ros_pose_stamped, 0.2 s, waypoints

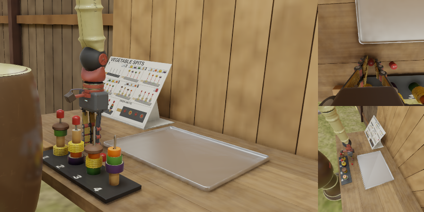R 433 76 23, 0 0 -100, -1 -100 0, 20. Base. Camera -137 -728 372, 72 66 -21, 69 -73 5
pose: {position: {x: 0.4326, y: 0.0760, z: 0.0233}, orientation: {x: -1.000, y: 0.006, z: -0.002, w: 0.001}}
gripper: {position: 0.0199}
base: {forward: 0.0000, left: 0.0000, turn_left: 0.000}

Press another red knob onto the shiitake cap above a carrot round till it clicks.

pose: {position: {x: 0.4331, y: 0.0759, z: 0.0296}, orientation: {x: -1.000, y: 0.006, z: -0.002, w: 0.001}}
gripper: {position: 0.0118}
base: {forward: 0.0002, left: 0.0000, turn_left: 0.000}
